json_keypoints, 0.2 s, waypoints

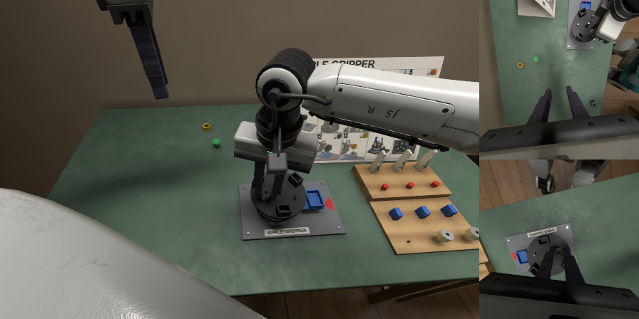R 385 91 120, 0 0 -100, -16 99 0, 23. L 399 329 308, 0 0 -100, -75 -66 0, 39. Base. Camera 140 34 511, 59 29 -76, 44 -90 0
{"right": {"points": [385.7, 91.7, 240.1, 388.8, 70.1, 120.1, 381.9, 112.7, 120.1]}, "left": {"points": [398.7, 329.0, 427.5, 376.8, 310.0, 307.4, 421.0, 348.6, 307.6]}, "base": [0.0, 0.0, 0.000]}

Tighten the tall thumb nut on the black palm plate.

{"right": {"points": [385.3, 92.6, 240.1, 385.5, 82.2, 120.1, 384.4, 102.4, 120.1]}, "left": {"points": [398.9, 328.9, 427.6, 377.1, 309.8, 307.6, 421.3, 348.4, 307.7]}}
